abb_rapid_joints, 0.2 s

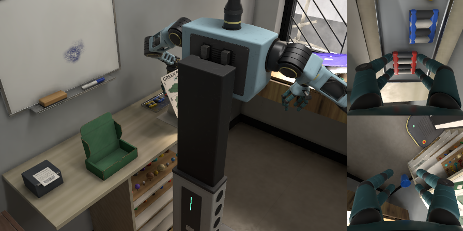R joints 36 50 -55 112 -115 83 94, 412 -165 1051, 0 21 -98, -72 68 15, 45, tips 19 -31 131, 19 31 131, -19 30 131, -19 -31 131. L joints 20 60 -47 58 -110 55 83, 384 554 884, 0 8 -100, -1 100 8, 45, tips 18 30 130, 19 -31 131, -19 -31 131, -19 30 131. Torso joints 931. Base. Camera -970 -547 1865, 65 52 -55, 62 -78 0
T_ROB_R: MoveAbsJ [36.2,50.0,-55.0,111.5,-115.3,82.7,94.1], vmax, fine, tool0;
T_ROB_R: g_MoveTo 45.4;
T_ROB_R: Set_thumb [18.6,-30.9,130.9];
T_ROB_R: Set_index [18.6,30.8,131.0];
T_ROB_R: Set_middle [-18.6,30.2,131.4];
T_ROB_R: Set_ring [-18.6,-30.7,130.8];
T_ROB_L: MoveAbsJ [19.9,59.9,-46.9,57.9,-110.2,55.1,83.4], vmax, fine, tool0;
T_ROB_L: g_MoveTo 45.4;
T_ROB_L: Set_thumb [18.3,30.5,130.4];
T_ROB_L: Set_index [18.6,-31.2,130.7];
T_ROB_L: Set_middle [-18.6,-31.3,130.7];
T_ROB_L: Set_ring [-18.6,30.3,130.9];
Set_torso [931.4];
Set_base [0.0,0.0,0.0];

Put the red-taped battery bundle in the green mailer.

T_ROB_R: MoveAbsJ [36.1,50.1,-55.0,111.7,-115.3,82.7,94.2], vmax, fine, tool0;
T_ROB_R: g_MoveTo 45.2;
T_ROB_R: Set_thumb [18.5,-30.9,131.1];
T_ROB_R: Set_index [18.6,31.0,131.0];
T_ROB_R: Set_ring [-18.6,-30.8,130.8];
T_ROB_L: MoveAbsJ [13.2,75.4,-44.7,77.6,-104.9,56.8,91.5], vmax, fine, tool0;
T_ROB_L: g_MoveTo 30.5;
T_ROB_L: Set_thumb [18.3,15.6,126.8];
T_ROB_L: Set_index [18.6,-6.1,123.8];
T_ROB_L: Set_middle [-18.6,-6.3,123.8];
T_ROB_L: Set_ring [-18.6,5.5,123.2];
Set_base [0.0,-0.1,0.0];
